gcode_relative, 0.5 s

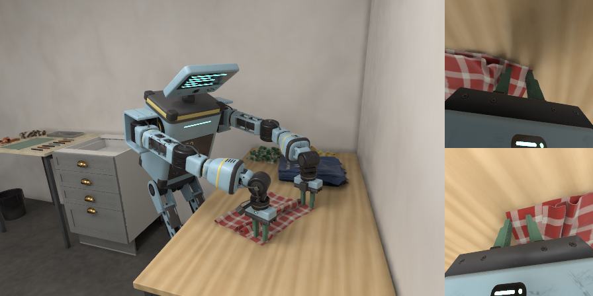R 670 -147 841, 1 0 -100, -100 0 -1, 30. L 669 183 839, 2 1 -100, 100 1 2, 30. Base. Camera 1231 -832 1448, -70 65 -29, 69 72 -5

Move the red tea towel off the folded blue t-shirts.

T1 G91 G1 X0.0 Y-0.1 Z-7.0
T2 G91 G1 X-0.1 Y0.2 Z-6.7
